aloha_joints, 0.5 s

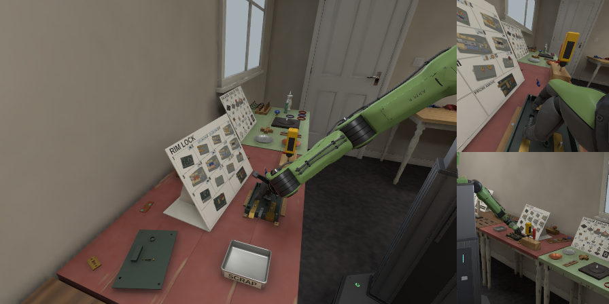R joints 3 40 58 -96 158, 248 -622 35, -1 -44 -90, -96 -25 13, 25, tips 15 18 125, 15 72 126, 6 43 73, -10 40 66. Torso joints 790. Base. Camera 861 -313 550, -71 -54 -45, -62 78 3
[0.051, 0.690, 1.016, -1.677, 2.751, 0.26, 0.015, 0.018, 0.125, 0.015, 0.072, 0.126, 0.006, 0.043, 0.073, -0.010, 0.040, 0.066, 0.790, 0.000, 0.000, 0.000]

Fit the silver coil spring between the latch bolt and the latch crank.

[0.022, 0.717, 1.109, -1.764, 2.752, 0.23, 0.015, 0.021, 0.125, 0.015, 0.072, 0.126, 0.006, 0.043, 0.074, -0.010, 0.040, 0.066, 0.790, 0.000, 0.000, 0.000]
